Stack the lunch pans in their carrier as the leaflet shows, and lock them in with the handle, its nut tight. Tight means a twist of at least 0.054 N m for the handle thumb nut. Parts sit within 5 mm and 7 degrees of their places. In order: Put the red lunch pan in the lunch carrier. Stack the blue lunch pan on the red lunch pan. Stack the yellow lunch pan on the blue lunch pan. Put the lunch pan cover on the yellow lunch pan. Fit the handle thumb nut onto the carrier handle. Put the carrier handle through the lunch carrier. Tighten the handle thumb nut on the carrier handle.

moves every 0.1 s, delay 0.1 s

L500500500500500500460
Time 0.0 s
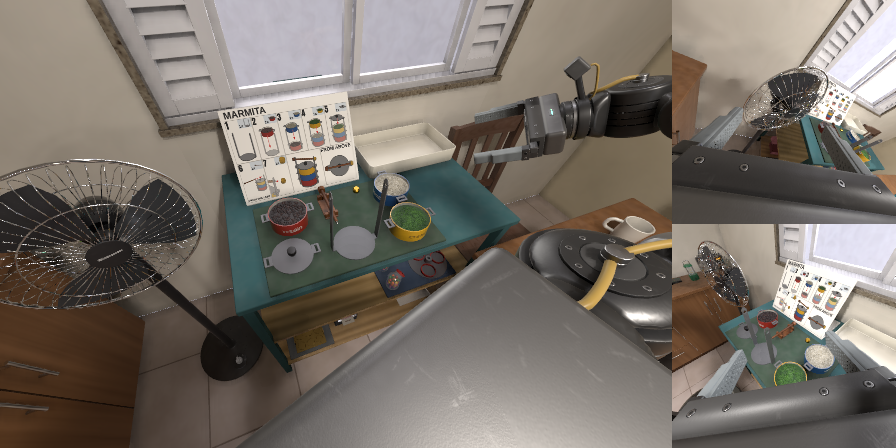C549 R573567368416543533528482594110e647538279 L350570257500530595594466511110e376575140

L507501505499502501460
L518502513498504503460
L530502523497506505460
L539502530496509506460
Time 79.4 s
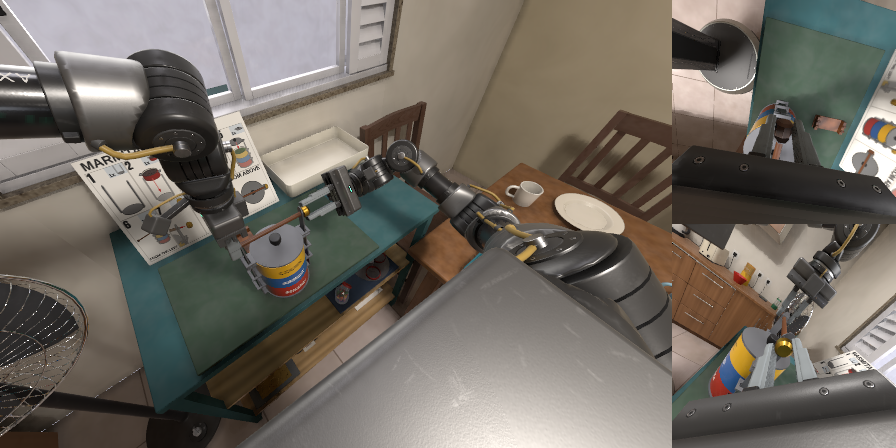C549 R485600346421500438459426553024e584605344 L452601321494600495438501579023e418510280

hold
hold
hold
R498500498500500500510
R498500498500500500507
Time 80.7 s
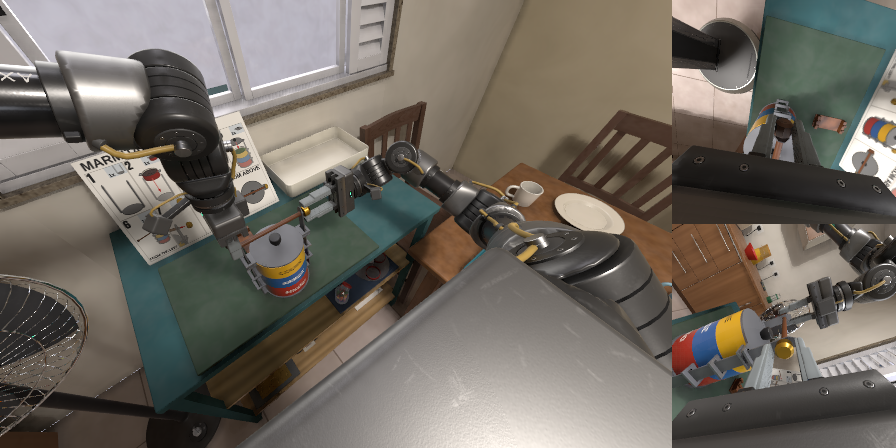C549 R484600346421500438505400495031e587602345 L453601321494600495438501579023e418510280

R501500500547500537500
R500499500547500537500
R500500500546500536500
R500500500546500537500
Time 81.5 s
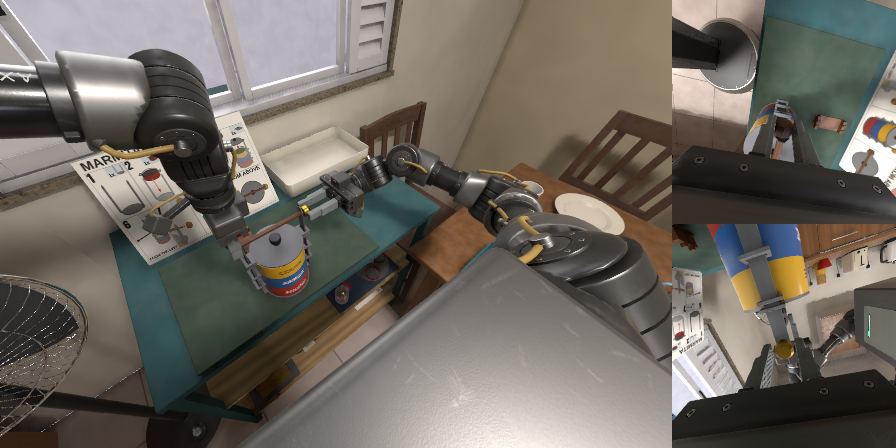C549 R484600346421500438561516422031e592594348 L453601321494600495438501579023e418510280

R500500500547500537500
R501499500547500537500
R501500500546500537500
R500500500547500537500
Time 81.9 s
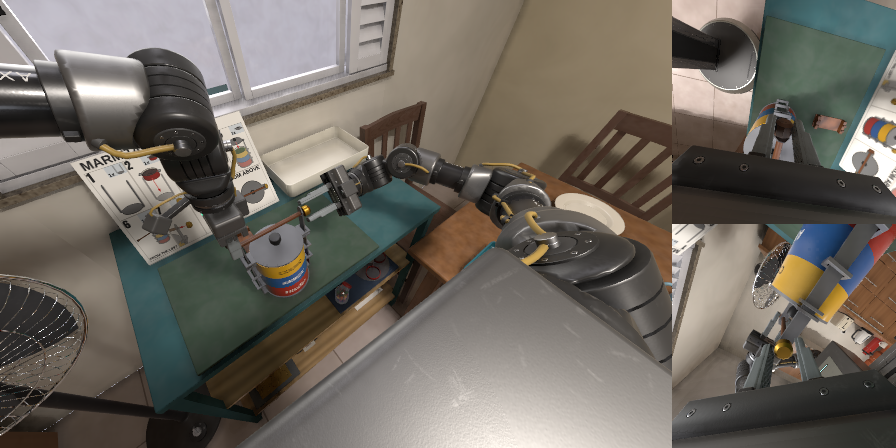C549 R485600346422500438533584458031e594589349 L453601321494600495438501579023e418510280

R500500500546501536500
R500499500547501537500
R500500499547500537500
R500500499547500537500
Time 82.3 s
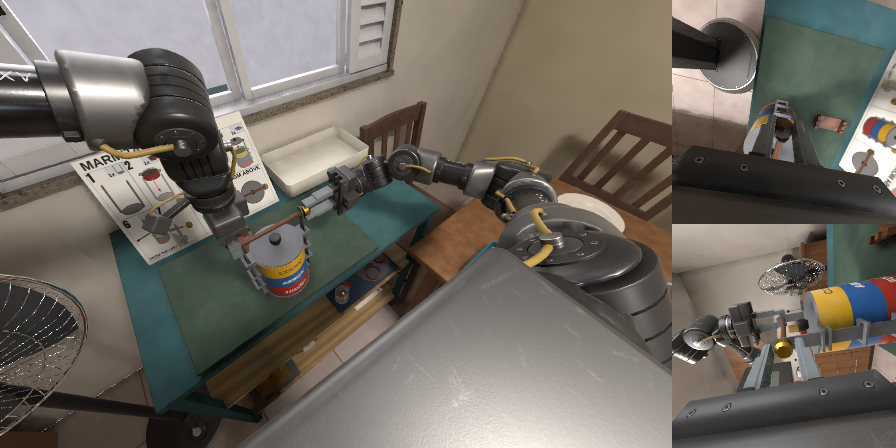C549 R485600346421500438484597520031e596585350 L453601321494600495438501579023e418510280

R500500500546500537500
R501499500546500537500
R500499500547500537500
R500499500547500537500
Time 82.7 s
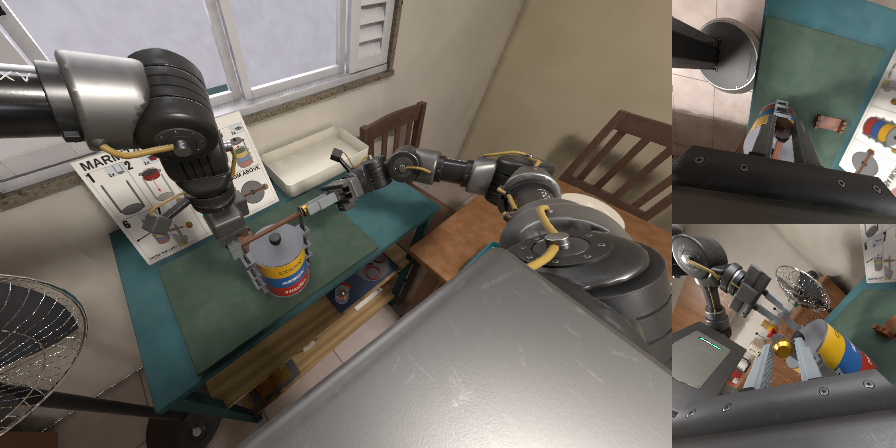C549 R485600346422500438445546570031e596582351 L453601321494600495438501579023e418510280

R500500500547500537500
R500500500547500537500
R500500500537500529500
R500500500519500515500
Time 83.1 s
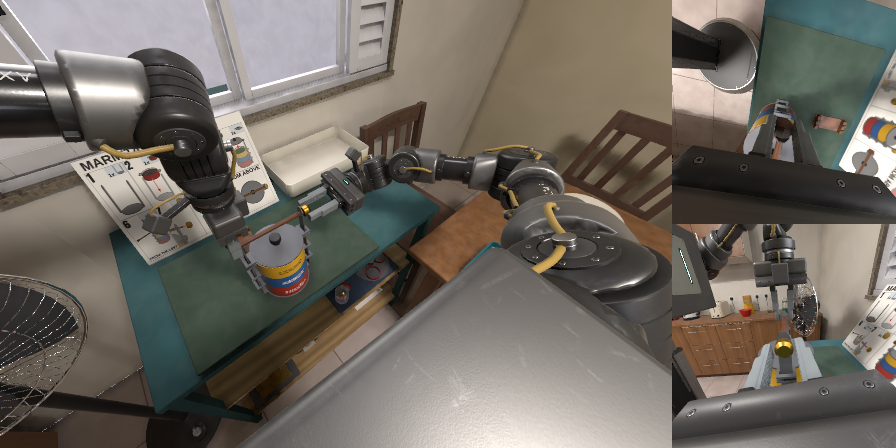C549 R485600347422500438441470575031e596579352 L453601321494600495438501579023e418510280

R500500499506500505500
hold
R500500499500500500491
hold
